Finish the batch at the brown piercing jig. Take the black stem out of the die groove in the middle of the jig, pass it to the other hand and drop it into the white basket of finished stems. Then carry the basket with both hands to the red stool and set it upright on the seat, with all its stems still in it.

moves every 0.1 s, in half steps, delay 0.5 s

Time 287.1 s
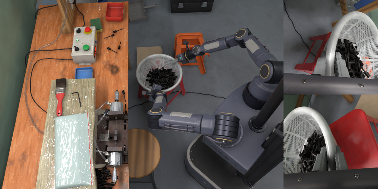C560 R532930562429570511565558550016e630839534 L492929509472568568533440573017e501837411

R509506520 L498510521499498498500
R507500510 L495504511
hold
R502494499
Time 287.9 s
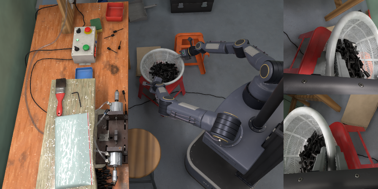C560 R539939578430569518569558544016e630853528 L495939529478568570539440570017e515845431

R502536499e504548495 L494540495e505536507
R502544499e500556490 L494550495e509544509
R502544499e497558490 L494550495e510546507
R502538499e503552493 L494544495e506540508
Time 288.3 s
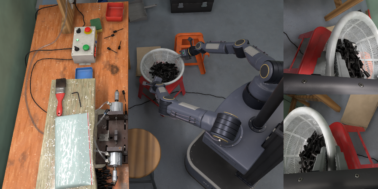C560 R539940578430569518569558544016e629853528 L495939529478568570539440570017e516845431

R500530497e507542500 L491534494e500530507
R502524496e512534506 L494528492e493520507
R504520495e504522502
R502520496493500500500e493516493
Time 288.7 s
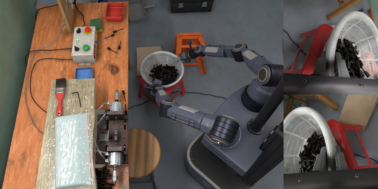C560 R539950578430569518569558544016e629861527 L495949529479568570539440570017e516854431

Re488516486
R504520495
hold
R502516496 L495510493
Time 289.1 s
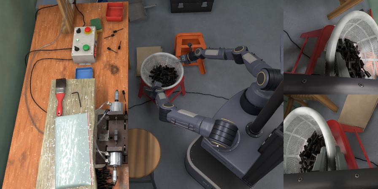C560 R539953579429567521568558546016e631869528 L495954529478566571539439569018e516863430

R502506499497500500500 L498504497497498500500
R501498502500500500519 L500498500500500500518
hold
hold
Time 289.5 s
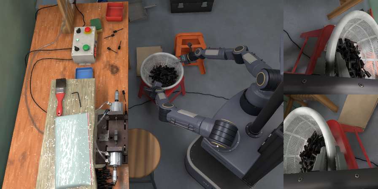C560 R539953579429567521568558545016e632869529 L495954529478566571539439569018e515863430

R499498496
hold
hold
R505492497500500500514 L503494493500500500514
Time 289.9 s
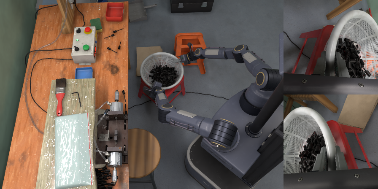C560 R539953579429568521568557546016e632868530 L495954530478566572541439568019e515864429

R518480494 L508482480
R533464491 L512466465
R544448483 L516450457
R549438480 L521438453
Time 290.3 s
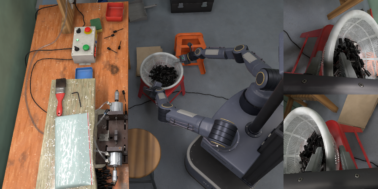C560 R539953579429567521568557545035e632868529 L495954529478566571540439569036e515863429

R548436481 L522436455
R539442482 L521442461
R531452485 L518452470
R522466489 L512468479
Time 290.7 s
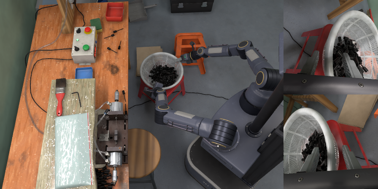C560 R544948578429567521568557545049e638863533 L497949524478566571539439569050e510859425

R511482495 L506482488
R502496496
hold
hold
